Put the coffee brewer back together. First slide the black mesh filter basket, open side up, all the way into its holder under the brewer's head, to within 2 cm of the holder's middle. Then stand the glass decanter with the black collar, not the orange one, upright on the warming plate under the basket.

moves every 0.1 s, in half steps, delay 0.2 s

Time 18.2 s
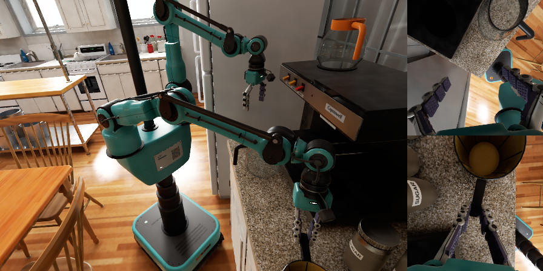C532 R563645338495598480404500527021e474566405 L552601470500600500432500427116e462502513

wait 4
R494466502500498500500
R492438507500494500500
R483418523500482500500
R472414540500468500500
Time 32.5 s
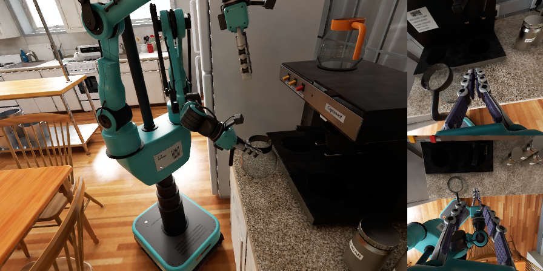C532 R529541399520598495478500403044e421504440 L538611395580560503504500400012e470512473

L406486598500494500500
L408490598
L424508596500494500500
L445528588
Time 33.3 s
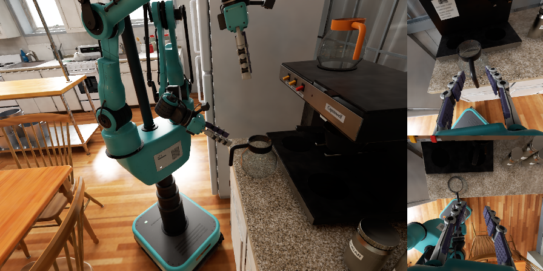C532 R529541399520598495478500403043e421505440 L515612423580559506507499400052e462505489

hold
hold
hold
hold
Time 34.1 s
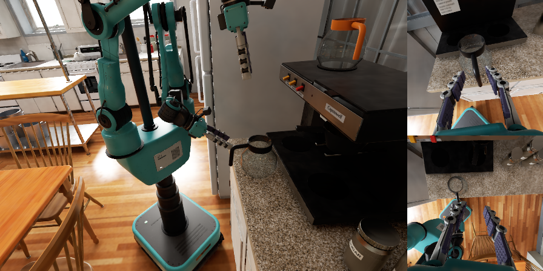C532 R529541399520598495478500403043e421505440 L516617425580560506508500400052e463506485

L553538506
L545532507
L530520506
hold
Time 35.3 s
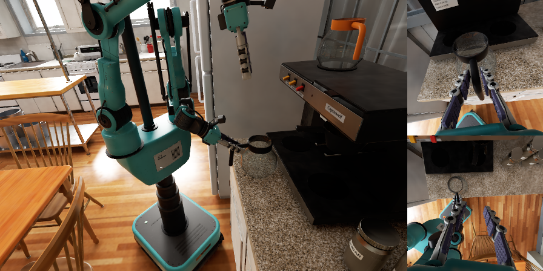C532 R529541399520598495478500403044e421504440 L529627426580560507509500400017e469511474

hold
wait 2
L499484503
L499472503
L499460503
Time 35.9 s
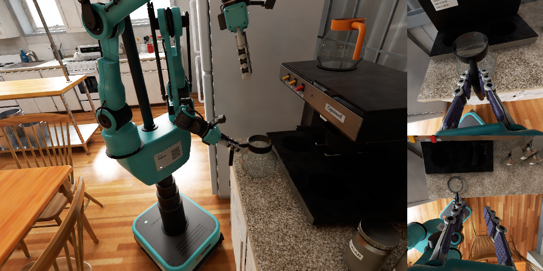C532 R529541399520598495478500403044e421504440 L529627426579560507509500400017e469511474

L499458503
L496466501
hold
hold
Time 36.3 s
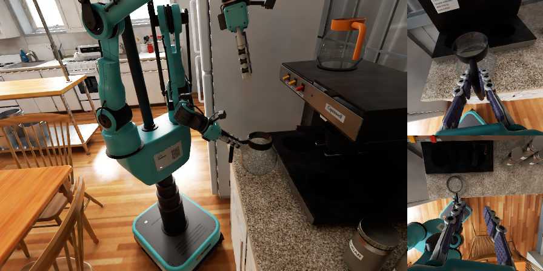C532 R529541399520598495478500403043e421504440 L529622426579561507509500400017e468509480

L498494501
hold
hold
L496470500500500496500
L497446491500502496500
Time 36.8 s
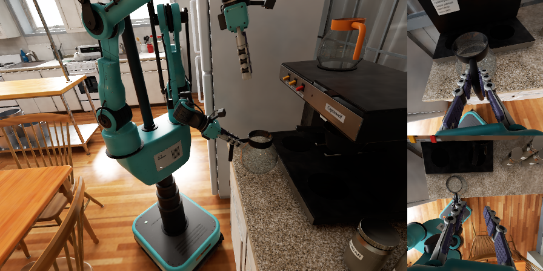C532 R529541399520598495478500403043e421505440 L529620426579561507509500400017e467508482

L505438462
L519446429500504496500
L532464397500504496500
L541480379500506496500
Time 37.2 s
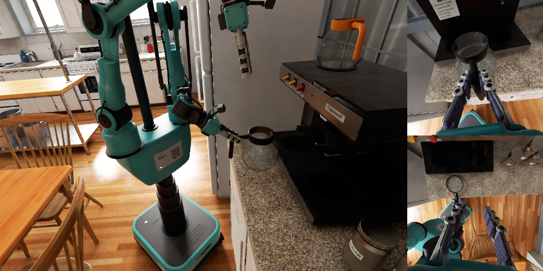C532 R529541399520598495478500403043e421504440 L529614423579560507508500400017e466506487

L544490371499506496500
L547494372499506496500
L554496380499506498500
L561498394
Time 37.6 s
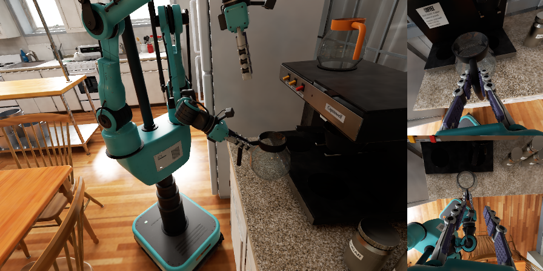C532 R530541399520598495478500403043e421505440 L535611405580560505506501400017e468509479

L565500423499504498500
L562500454
L544498480
L524496495
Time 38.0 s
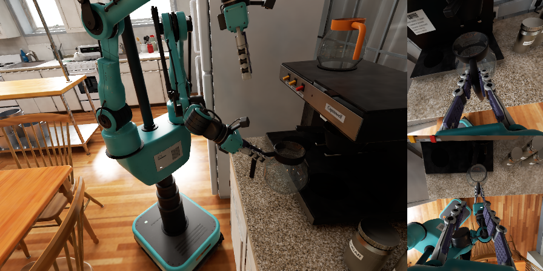C532 R529541399520598495478500403043e421504440 L545612389580560504504501400017e473515468

hold
hold
hold
hold
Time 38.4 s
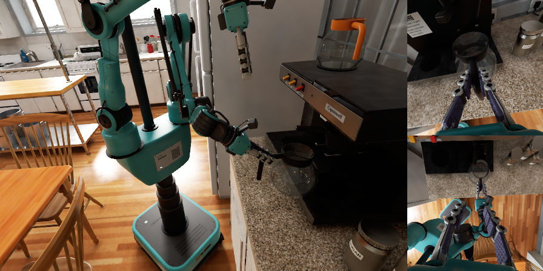C532 R529541399520598495478500403043e421504440 L549612387580559503503500400017e475516466

L525498504
L551500505498500501500
L577500506
L587500504
L588498506
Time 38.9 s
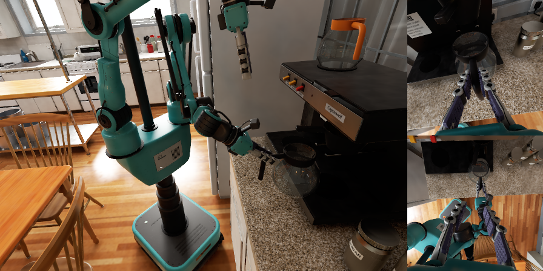C532 R529541399520598495478500403044e421504440 L552612387580560503503500400017e476517466

L583496506
L577496506
L574496505
L572496504
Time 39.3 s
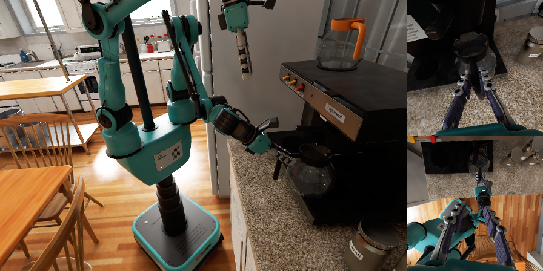C532 R529541399520598495478500403043e421504440 L566613388579561502503500400017e482518466

L570496504
L556502503
L544506505
L525506504
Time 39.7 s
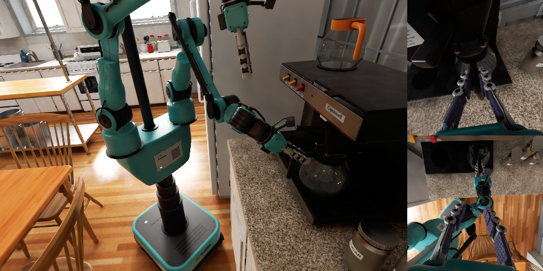C532 R529541399520598495478500403043e421504440 L577613388580561502503500400017e487520465

hold
L503500501499500498500
hold
hold
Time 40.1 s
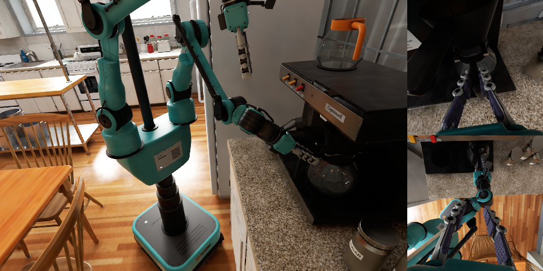C532 R529541399520598495478500403044e421504440 L583614389580560502503500400017e489522464

hold
L498496501
hold
hold
hold
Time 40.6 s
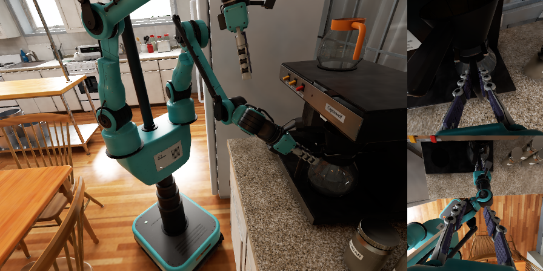C532 R529541399520598495478500403043e421504440 L583614389580560502503500400017e489522463

L499498503500500500521
hold
hold
hold
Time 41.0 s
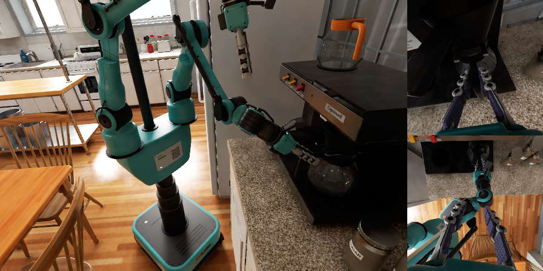C532 R529541399520598495478500403044e421504440 L583614388580560503503500400024e489522463

L489496500
L466494500499500503500
L440492499499500503505
L418488498
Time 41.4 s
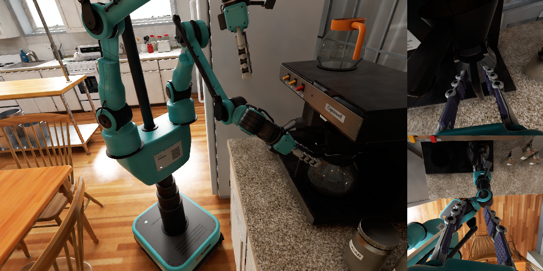C532 R529541399520598495478500403043e421504440 L583614388580560503503500400038e489522463

L403484497500500500509
L393480499
L387474499500500500509
L382464498
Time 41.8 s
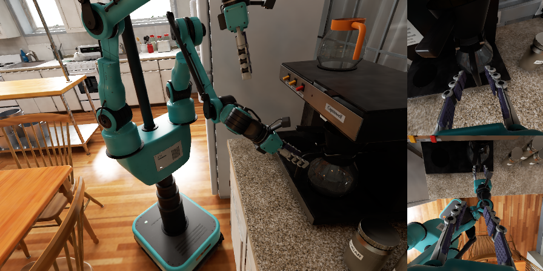C532 R529541399520598495478500403044e421504440 L571613388580561502503500400047e485520465

L389460498500500500504
L404460499
L428468501
L456480501
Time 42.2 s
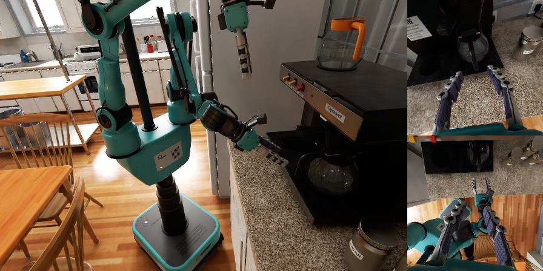C532 R529541399520598495478500403044e421504440 L553608387580560502503500400060e477515468

hold
hold
hold
hold
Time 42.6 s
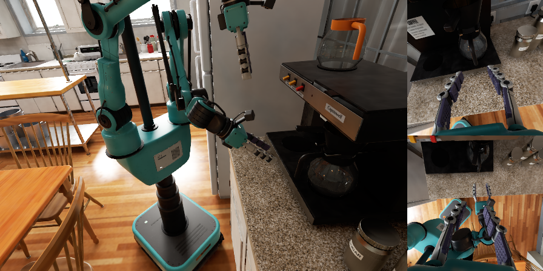C532 R529541399520598495478500403043e421504440 L546605387580560502503500400060e473513471

hold
hold
hold
hold
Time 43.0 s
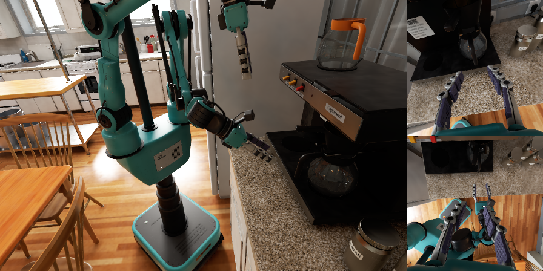C532 R529541399520598495478500403044e421504440 L546605387580560502503500400060e473513471

hold
hold
hold
hold
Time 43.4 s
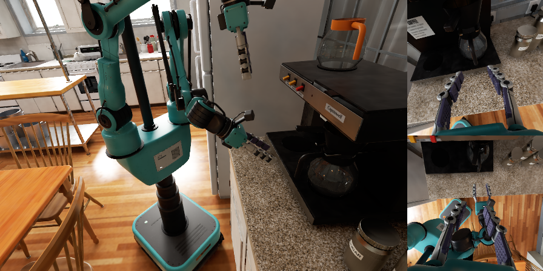C532 R529541399520598495478500403043e421504440 L546605387580561502503500400060e473513471

done
